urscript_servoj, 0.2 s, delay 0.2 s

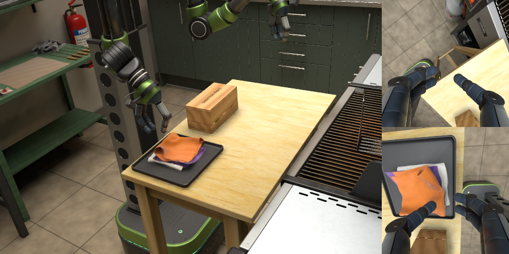R joints 45 -16 132 32 -82 138, 359 -401 83, 10 0 -99, -99 -4 -10, 30, tips 0 -24 145, 12 23 146, -12 23 147. L joints 7 6 126 29 -96 144, 507 218 167, 9 0 -100, 76 -65 7, 28, tips 0 23 146, 12 -22 147, -12 -22 147. Torso joints 758. Base. Camera 1063 -1187 687, -51 70 -51, 84 53 -11
servoj([0.7781, -0.2742, 2.2957, 0.5517, -1.4287, 2.4119]) # right
rq_move(194) # right
set_thumb([0.000, -0.024, 0.145]) # right
set_index([0.012, 0.023, 0.146]) # right
set_middle([-0.012, 0.023, 0.147]) # right
servoj([0.1236, 0.1013, 2.2000, 0.5109, -1.6811, 2.5103]) # left
rq_move(198) # left
set_thumb([0.000, 0.023, 0.146]) # left
set_index([0.012, -0.022, 0.147]) # left
set_middle([-0.012, -0.022, 0.147]) # left
set_torso([0.758])
set_base([0.000, 0.000, 0.0000])

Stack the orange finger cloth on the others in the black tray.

servoj([0.7603, -0.2352, 2.3270, 0.5313, -1.5115, 2.4522]) # right
rq_move(193) # right
set_thumb([0.000, -0.025, 0.146]) # right
set_index([0.012, 0.024, 0.147]) # right
servoj([0.1240, 0.1008, 2.2010, 0.5113, -1.6816, 2.5103]) # left
set_thumb([0.000, 0.024, 0.145]) # left
set_index([0.012, -0.023, 0.146]) # left
set_base([0.000, 0.000, 0.0001])
